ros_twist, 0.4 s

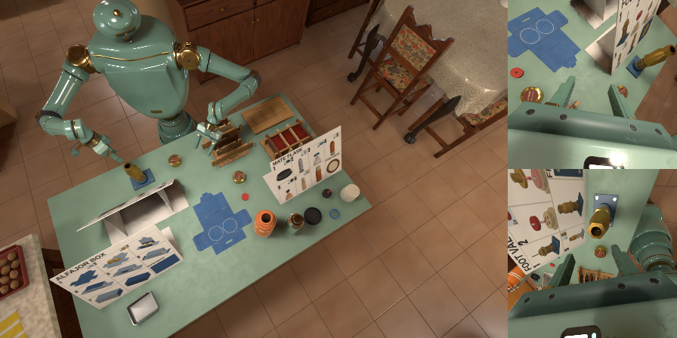R 468 -117 286, 9 29 -95, -72 -64 -26, 68. L 447 271 259, 50 -43 -76, -53 -84 12, 62. Base. Camera 1009 458 1303, -39 4 -92, 7 100 2

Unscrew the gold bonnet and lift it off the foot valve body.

right_twist: {linear: {x: 0.024, y: 0.016, z: -0.083}, angular: {x: -0.52, y: 0.45, z: -1.69}}
right_gripper: {position: 0.068}
left_twist: {linear: {x: 0.059, y: -0.132, z: -0.148}, angular: {x: 0.29, y: 0.07, z: -0.19}}
left_gripper: {position: 0.062}
cmd_vel: {linear: {x: 0.000, y: 0.000}, angular: {z: 0.000}}
